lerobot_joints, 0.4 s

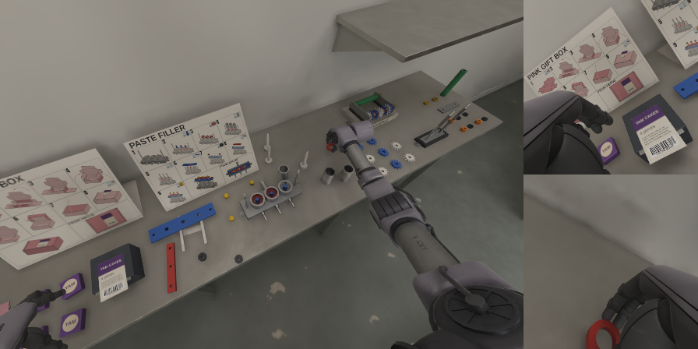R joints 27 38 54 29 -51 7, 549 -653 43, 0 0 -100, 89 -45 0, 36, tips 15 20 125, 23 71 125, 5 71 125, -12 41 57, -27 39 53. L joints 2 39 134 31 -92 26, 443 359 216, 0 0 -100, -100 0 0, 96, tips 15 12 123, 26 -105 124, 5 -106 125, -16 -106 122, -40 -102 103. Torso joints 527. Base. Head -34 58. Camera 217 -38 776, 44 -30 -85, -56 -83 0
{"right_j1.pos": 27.1, "right_j2.pos": 38.0, "right_j3.pos": 54.3, "right_j4.pos": 28.8, "right_j5.pos": -50.9, "right_j6.pos": 7.3, "right_grip.pos": 37, "right_thumb_x.pos": 14.8, "right_thumb_y.pos": 20.1, "right_thumb_z.pos": 124.5, "right_index_x.pos": 22.6, "right_index_y.pos": 71.1, "right_index_z.pos": 125.5, "right_middle_x.pos": 5.0, "right_middle_y.pos": 70.7, "right_middle_z.pos": 125.2, "right_ring_x.pos": -11.6, "right_ring_y.pos": 41.0, "right_ring_z.pos": 57.1, "right_little_x.pos": -27.4, "right_little_y.pos": 38.7, "right_little_z.pos": 53.1, "left_j1.pos": 2.3, "left_j2.pos": 39.2, "left_j3.pos": 134.4, "left_j4.pos": 31.3, "left_j5.pos": -92.2, "left_j6.pos": 26.3, "left_grip.pos": 100, "left_thumb_x.pos": 15.0, "left_thumb_y.pos": 12.0, "left_thumb_z.pos": 123.1, "left_index_x.pos": 25.9, "left_index_y.pos": -105.4, "left_index_z.pos": 124.4, "left_middle_x.pos": 5.0, "left_middle_y.pos": -106.2, "left_middle_z.pos": 125.3, "left_ring_x.pos": -16.1, "left_ring_y.pos": -106.3, "left_ring_z.pos": 121.7, "left_little_x.pos": -39.7, "left_little_y.pos": -102.0, "left_little_z.pos": 103.2, "t1.pos": 527.0, "forward.pos": 0.0, "left.pos": 0.0, "turn_left.pos": 0.0, "pan.pos": -33.9, "tilt.pos": 57.9}

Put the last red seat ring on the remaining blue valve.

{"right_j1.pos": 21.2, "right_j2.pos": 41.9, "right_j3.pos": 69.9, "right_j4.pos": 33.7, "right_j5.pos": -59.5, "right_j6.pos": 8.5, "right_grip.pos": 22, "right_thumb_x.pos": 15.7, "right_thumb_y.pos": 29.1, "right_thumb_z.pos": 123.3, "right_index_x.pos": 22.6, "right_index_y.pos": 66.3, "right_index_z.pos": 124.7, "right_middle_x.pos": 5.0, "right_middle_y.pos": 66.6, "right_middle_z.pos": 124.1, "right_ring_x.pos": -11.6, "right_ring_y.pos": 42.6, "right_ring_z.pos": 55.6, "right_little_x.pos": -27.3, "right_little_y.pos": 39.5, "right_little_z.pos": 51.4, "left_j1.pos": 2.3, "left_j2.pos": 39.2, "left_j3.pos": 134.4, "left_j4.pos": 31.3, "left_j5.pos": -92.2, "left_j6.pos": 26.3, "left_grip.pos": 100, "left_thumb_x.pos": 15.0, "left_thumb_y.pos": 12.0, "left_thumb_z.pos": 123.1, "left_index_x.pos": 25.9, "left_index_y.pos": -105.4, "left_index_z.pos": 124.4, "left_middle_x.pos": 5.0, "left_middle_y.pos": -106.2, "left_middle_z.pos": 125.3, "left_ring_x.pos": -16.1, "left_ring_y.pos": -106.3, "left_ring_z.pos": 121.7, "left_little_x.pos": -39.7, "left_little_y.pos": -102.0, "left_little_z.pos": 103.2, "t1.pos": 527.0, "forward.pos": 0.0, "left.pos": 0.0, "turn_left.pos": 0.0, "pan.pos": -33.9, "tilt.pos": 57.9}
